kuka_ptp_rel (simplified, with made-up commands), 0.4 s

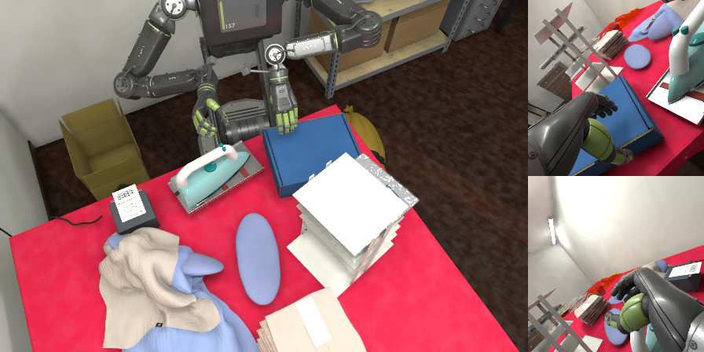R joints 32 45 -54 135 -35 -80 146, 501 -163 239, 88 46 -12, 47 -85 25, 30, tips 15 24 124, 21 69 125, 4 69 125, -13 70 122, -27 72 110. L joints 93 27 -101 124 43 -88 102, 446 40 124, 13 -1 -99, -99 0 -13, 75, tips 15 -1 125, 21 -92 126, 4 -91 126, -12 -93 122, -28 -93 108. Torso joints 380. Base. Camera 1316 -208 1309, -49 11 -86, 24 97 -1

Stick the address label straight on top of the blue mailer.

R: PTP_REL {A1 13.81, A2 17.88, A3 2.05, A4 -12.49, A5 22.07, A6 29.74, A7 -15.63}
R: GRIP(29.9)
L: PTP_REL {A1 0.46, A2 0.03, A3 0.45, A4 0.25, A5 0.69, A6 -0.33, A7 -0.14}
L: GRIP(75.7)
